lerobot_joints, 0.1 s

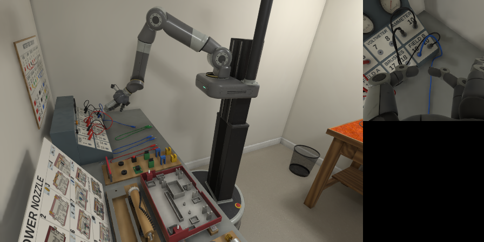R joints 11 58 -13 108 -14 -39 144, 700 -230 101, 69 -14 -71, -43 -87 -24, 20, tips 0 -23 158, 30 122 159, 0 20 160, -30 124 157. Torso joints 920. Base. Camera 570 1034 609, -26 -87 -43, -96 26 6
{"j1.pos": 11.3, "j2.pos": 57.8, "j3.pos": -13.5, "j4.pos": 108.0, "j5.pos": -13.8, "j6.pos": -38.6, "j7.pos": 143.6, "grip.pos": 13, "thumb_x.pos": 0.0, "thumb_y.pos": -22.9, "thumb_z.pos": 157.5, "index_x.pos": 30.3, "index_y.pos": 122.1, "index_z.pos": 159.4, "middle_x.pos": 0.0, "middle_y.pos": 20.2, "middle_z.pos": 159.6, "ring_x.pos": -30.3, "ring_y.pos": 124.3, "ring_z.pos": 157.3, "t1.pos": 920.4, "forward.pos": 0.0, "left.pos": 0.0, "turn_left.pos": 0.0}

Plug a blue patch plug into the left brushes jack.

{"j1.pos": 12.1, "j2.pos": 54.6, "j3.pos": -14.1, "j4.pos": 113.6, "j5.pos": -14.1, "j6.pos": -41.6, "j7.pos": 143.6, "grip.pos": 13, "thumb_x.pos": 0.0, "thumb_y.pos": -22.8, "thumb_z.pos": 157.7, "index_x.pos": 30.3, "index_y.pos": 124.8, "index_z.pos": 156.6, "middle_x.pos": 0.0, "middle_y.pos": 20.4, "middle_z.pos": 159.4, "ring_x.pos": -30.3, "ring_y.pos": 124.6, "ring_z.pos": 157.0, "t1.pos": 920.6, "forward.pos": 0.0, "left.pos": 0.0, "turn_left.pos": 0.0}
